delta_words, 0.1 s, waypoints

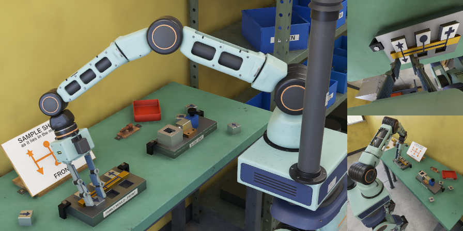R -246 925 1263, 33 91 -26, 62 0 79, 33. Base. Camera 987, -1 47 88, 100 3 0

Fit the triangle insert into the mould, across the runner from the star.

R down 5 ccw 1 close 11 B500500500
